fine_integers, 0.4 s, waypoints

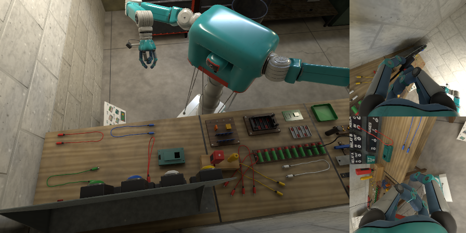R 399 -241 1129, 46 44 -78, -78 -22 -58, 0, tips 0 22 80, 15 0 123, 0 -7 98, -15 0 123. L 324 608 1437, 90 -30 -31, 29 -10 95, 0, tips 0 -22 80, 15 0 125, 0 8 98, -6 0 120. Base. Camera 797 249 1860, -33 -26 -91, -64 77 1
39894,-24112,112937,-20337,13977,-1780,0,0,2223,8001,1519,0,12280,0,-727,9838,-1480,0,12299,32359,60795,143696,16044,11555,8435,0,0,-2204,7978,1521,0,12454,0,754,9790,-573,0,12020,0,0,0

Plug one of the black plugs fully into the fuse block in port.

39922,-24128,112921,-20333,13975,-1774,0,0,2358,8536,1528,0,12242,0,-1727,8726,-1469,0,12301,32126,54999,145938,15538,12607,9063,0,0,-2338,8510,83,0,11803,0,1642,8718,874,0,11047,-3,0,7
